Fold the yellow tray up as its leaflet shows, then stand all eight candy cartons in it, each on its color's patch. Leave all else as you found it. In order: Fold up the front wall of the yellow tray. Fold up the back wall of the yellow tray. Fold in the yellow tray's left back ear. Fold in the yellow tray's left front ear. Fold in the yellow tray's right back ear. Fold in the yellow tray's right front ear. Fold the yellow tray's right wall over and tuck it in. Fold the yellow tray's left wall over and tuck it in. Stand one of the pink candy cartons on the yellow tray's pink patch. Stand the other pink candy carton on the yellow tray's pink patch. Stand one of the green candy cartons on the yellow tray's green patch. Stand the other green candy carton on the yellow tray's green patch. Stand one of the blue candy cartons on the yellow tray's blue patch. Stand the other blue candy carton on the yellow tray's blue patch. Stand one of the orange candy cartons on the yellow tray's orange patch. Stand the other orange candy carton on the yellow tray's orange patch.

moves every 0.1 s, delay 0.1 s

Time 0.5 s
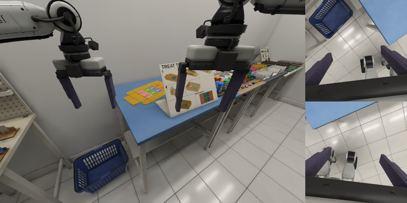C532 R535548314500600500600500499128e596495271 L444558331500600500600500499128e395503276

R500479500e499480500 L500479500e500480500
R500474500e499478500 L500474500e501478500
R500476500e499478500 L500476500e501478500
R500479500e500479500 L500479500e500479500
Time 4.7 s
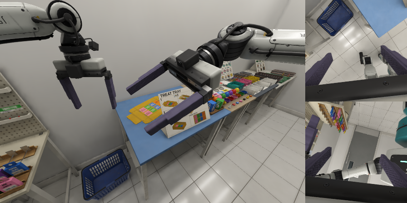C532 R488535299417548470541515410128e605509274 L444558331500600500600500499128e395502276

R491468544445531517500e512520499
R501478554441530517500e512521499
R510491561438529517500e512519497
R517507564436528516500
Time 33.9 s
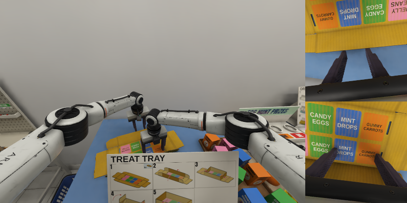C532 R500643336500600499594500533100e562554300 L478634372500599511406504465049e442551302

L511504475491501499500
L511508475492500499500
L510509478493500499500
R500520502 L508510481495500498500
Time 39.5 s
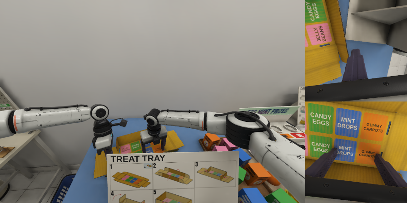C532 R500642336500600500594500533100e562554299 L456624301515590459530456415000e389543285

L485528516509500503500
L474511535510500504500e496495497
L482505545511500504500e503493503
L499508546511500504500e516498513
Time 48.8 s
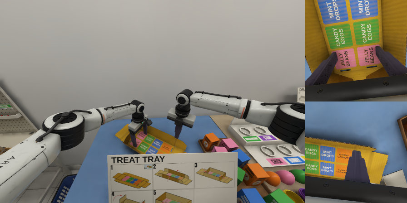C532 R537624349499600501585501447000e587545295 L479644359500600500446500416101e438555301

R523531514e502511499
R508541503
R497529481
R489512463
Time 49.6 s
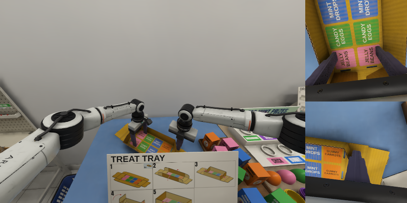C532 R536637338500600502585501447000e592550292 L479643359500600500446500416101e437554301

R471507527
R482507532
R487505524
R486504512
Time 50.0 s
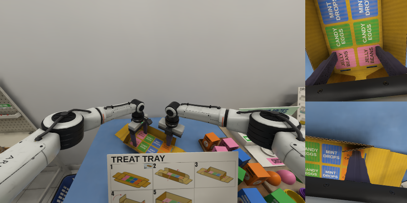C532 R522639347500600500585500447000e577552298 L479643359500600500446500416101e437555301

R478504509
R473505511
R481505513
R493505514
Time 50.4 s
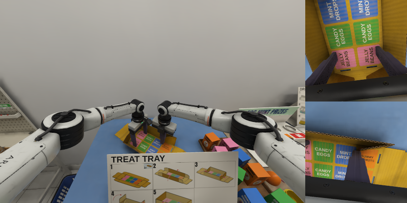C532 R514640350500600501585501447000e566554299 L479643359500600500446500416101e437555301

R500504511
hold
hold
hold
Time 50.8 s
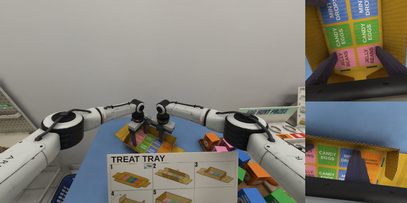C532 R513641353500600501585501447000e561555300 L479643359500600500446500416101e437555301

hold
hold
R500503503
R499505504
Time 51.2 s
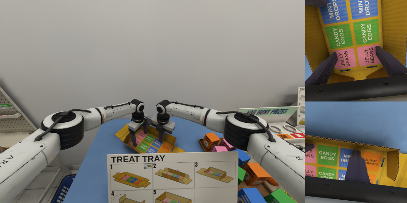C532 R513641354500600501585501447000e562555300 L479643359500600500446500416101e437555301

R499505504
hold
hold
R501503504 L494508502500499500518
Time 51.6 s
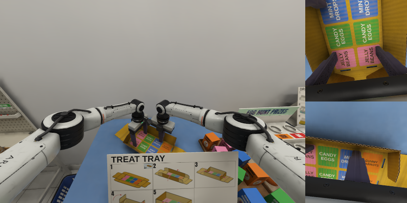C532 R512641354500600501585501447000e561556299 L479643359500600500446500416101e437555301

R502503506 L489496505
L481494509
R499499501500499500500 L481495510
R496499504500498500500 L481498509500499500500
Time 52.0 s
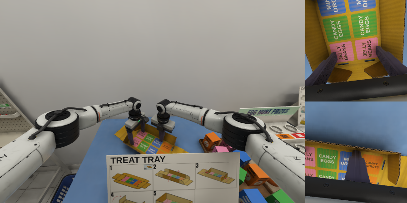C532 R513642354500600501585501447000e561556298 L475641360500600500447500415103e434553300

R492501509500497500500 L483501507500498500500
R489502511500494499500 L485501502500494500500
R489501511501490499500 L486501496500490500500e484494499
R490500509502486499500 L488501489500486500500
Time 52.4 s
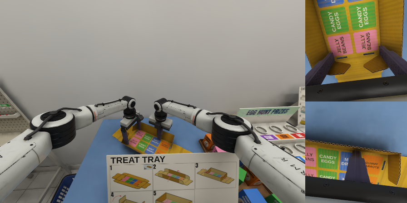C532 R509642358500600500589500454000e552557298 L466641363500600500453500412119e431554300

R491500507504484499500 L491501483500484500500
R491500505505483498500 L493501479500483500500
R490500504505483499500 L493501477500483500500
R489500502503483500500 L494501475500483500500
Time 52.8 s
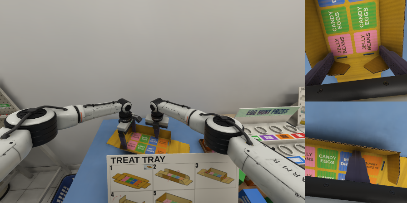C532 R506642361501600505596500473000e547557297 L463641356500600500473500404119e420550299

R489501501501483500500 L495501475499483500500
R487501500501483500500 L496501475499483500500e482492494
R487500499502483500500 L497501475499483500500
R487500498502483500500 L498500474499483500500
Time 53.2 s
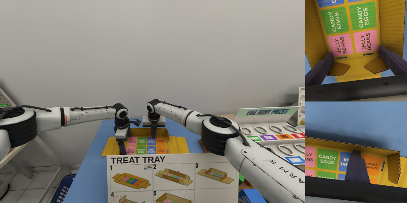C532 R501642361500600508600500500000e544557297 L460641345500600500499500400119e410547296

R486501497501483500500 L499501474499483500500
R485501496501483500500 L500501475500483500500
R487500495501485500500e498496500 L501501476500484500483
R494496494499491500500 L505500489499490500500
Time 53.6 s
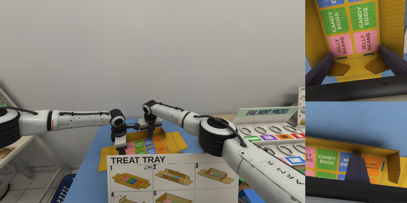C532 R494642360497599510596500529000e542558296 L460642333500600500528500404119e403546293

R503490492497497499500 L510500501499497500500
R514481483494500498500 L517502507
R523471473493500497500 L521503508e520502509
R529467468495500498500 L517505506e517502507
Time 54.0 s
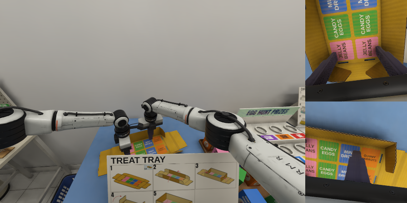C532 R497635354499600504594500534000e547554298 L465642333500600499533499406102e406546294

R533469467 L508508504
R538478467497500499500 L502512501
R543488468496500499500 L500517500
R546496470495501499500e550493488 L500519499
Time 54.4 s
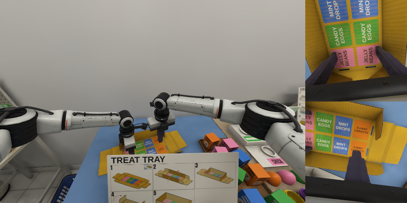C532 R509625342500600501594499534000e570545299 L468644335500600500533500406102e411547297

R547501473495501499500e544494487 L500521499
R543503476494500498500
R537502480494500498500
R522501490
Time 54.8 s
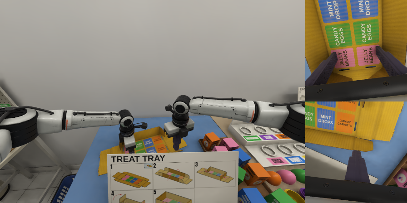C532 R531623328502600495594500534000e590542294 L468643335500600500533500406102e411548297

hold
hold
hold
hold
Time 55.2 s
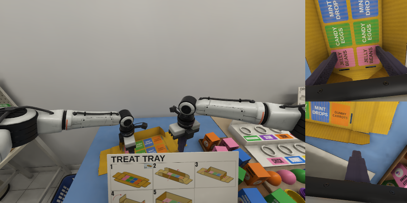C532 R534623326503600493594500534000e595542291 L468643335500600500533500406102e411547297

hold
R500500503
hold
hold
hold
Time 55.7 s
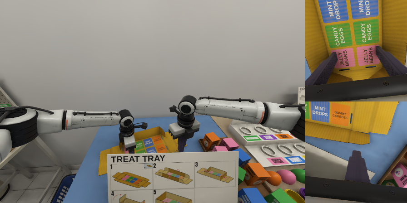C532 R534622326503600493594500534000e595542291 L468643335500600500533500406102e411547297

R500516501499501500500
R500531501500502500500
R501540501503501501500
R501538505506500502500e505513496
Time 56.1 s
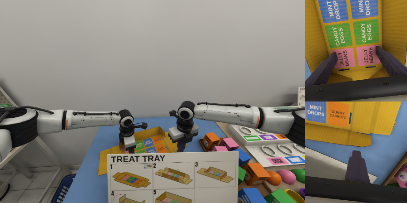C532 R534630326502600494595500532000e594545291 L468643335500600500533500406102e411547297

R501521523505500502500
R499502543503500501500
R486498547502500501500 L500521499
R472501535
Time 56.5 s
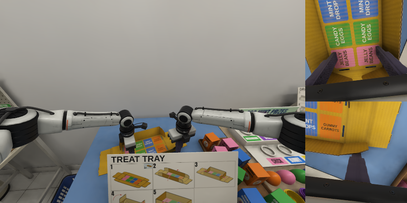C532 R534637337500600500595500532000e592550292 L468643336500600500533500406102e411548298

R461504516
R459507500e469502509
R467508483
R477507473
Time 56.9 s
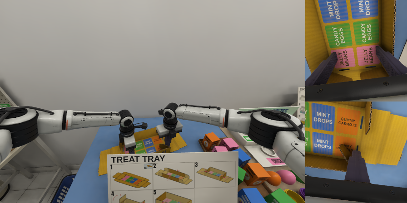C532 R518639341500600500595500533000e577552298 L468643335500600500533500406102e411548297

R489506480
R496504492
hold
hold
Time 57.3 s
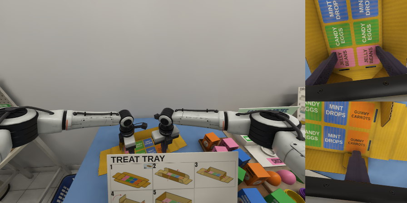C532 R514639334500600502595499532000e577552298 L468643335500600500533500406102e411548297

hold
hold
R498491510 L504513502500501500488
R497478520 L507502504500502500500
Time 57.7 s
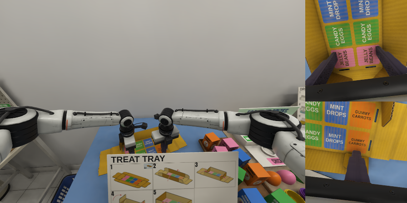C532 R514639334500600501595499532000e577552298 L468643335500600500533500406102e411548297

R501466525 L506481504e499487500
R507463522 L500459501500501499500e491474498
R518473520 L489449495500500499493
R528490520 L479457492
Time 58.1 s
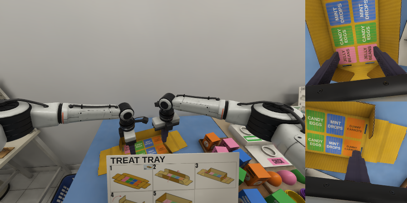C532 R516625343500600501594500533000e575546298 L469631335500600500532500405090e410542297

R533499520 L471476491
R533502519 L467495489
R532506519e508501498 L475509491
R531511519501498500500e507502498 L488517495499500501476
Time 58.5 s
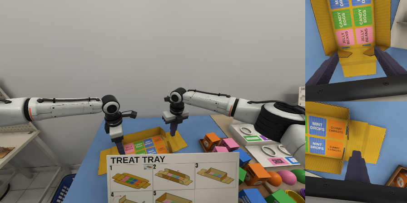C532 R530624352500600500595500533000e580545297 L457623331501600500532500405094e398536290

R530516518501496500500 L497518499
R529520516500495499500 L501515500500500500460
R526523515500494499500 L502518498500500500460
R523525515500494500500 L501518499500500500472
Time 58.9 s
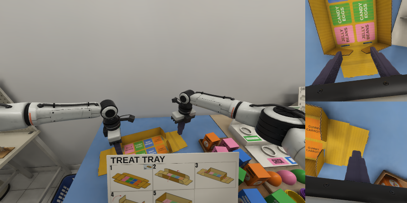C532 R542630358500600500593500537000e581548296 L455628331500600500532500405074e396538290

R521525514501495500500 L501515499
R518522511501496500500 L500514499
R511514507 L500514499499500500500
R504506504500499499500
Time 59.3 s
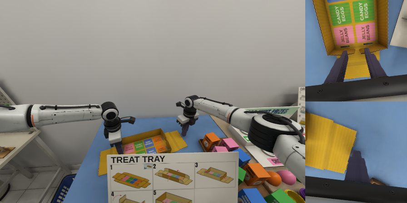C532 R552641364499600500589500545000e579555296 L456630332500600501532501405044e397540290

hold
hold
hold
hold
R499501501
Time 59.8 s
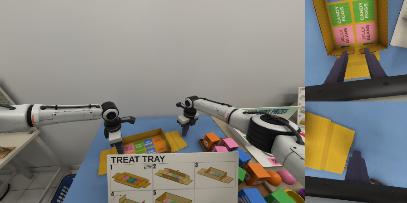C532 R552641365500600501589500545000e578555296 L456630332500600501532501405044e397540291

hold
hold
R500501501
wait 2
R501507497500501500500
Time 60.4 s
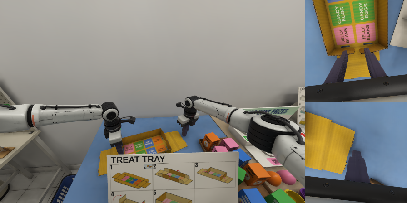C532 R552641364500600501589500545000e578555296 L456630332500600501532501405044e397540291

R501511494
R499510495
R495505497
R492503498 L501514499e504503503
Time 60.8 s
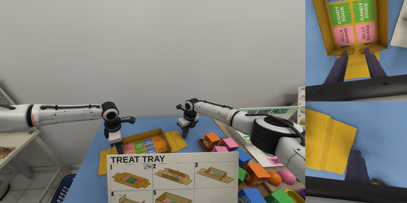C532 R552644362500600501590499545000e580556295 L456630332500600501532501405044e397540291

R491502499500500501500 L502514500
R494502500505500503500 L503514500
R495501500511500507500 L502514499
R495500500514500509500 L501514499
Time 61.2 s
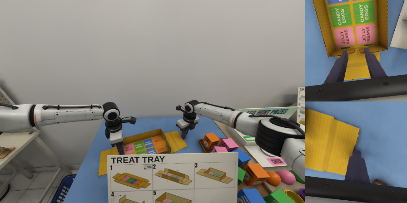C532 R551644362498600507590498544000e583556295 L457630332500600501532501405044e398540291

R495500500513501508500
R494500499507507505500e518497491
R494501498502514503500e504497499
R495501498500517501500e499498501
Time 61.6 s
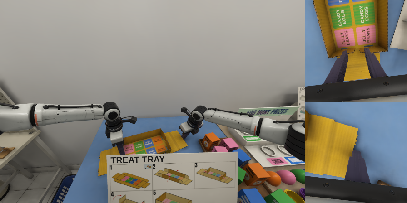C532 R550643361492597523592499539000e597555288 L457630332500600501532501405044e398540291

R496501498498515501500e495497504
R496497499492506499500e486498508
R494491500486496498515e475498513
R491483502484492497500
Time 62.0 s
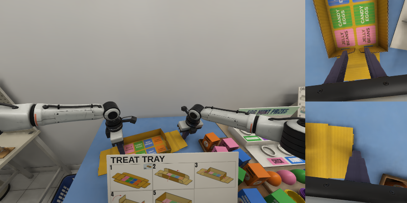C532 R550642361498598518598498522000e595554290 L457630332500600501532501405044e398540291

R489478502485492497535
R489474500491494498500
R489473499497497500540
R485477497497499506537
